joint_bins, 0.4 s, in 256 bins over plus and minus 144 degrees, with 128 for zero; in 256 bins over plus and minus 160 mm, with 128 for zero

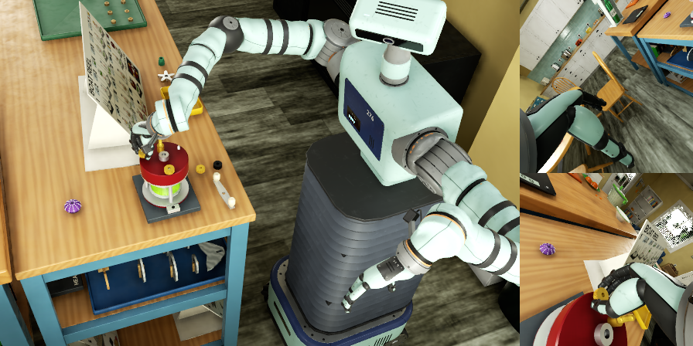R joints 109 35 -93 67 119 -122 160, 628 -142 156, 0 0 -100, 40 -92 0, 18, tips 16 25 105, 22 56 106, 5 56 105. L joints -26 83 65 123 121 -100 53, 357 450 247, 0 0 -100, -100 0 0, 81, tips 13 10 103, 18 -89 104, 3 -90 105. Torso joints 214. Base. Camera 841 877 1188, -32 -61 -73, -92 39 8

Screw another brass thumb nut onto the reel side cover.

119 140 140 145 104 150 87 83 128 124 127 128 132 127 128 130 128 128 128 127 128 128 128 127 255 128 128 128 128 128 128 128 128 128 129 128 128 128
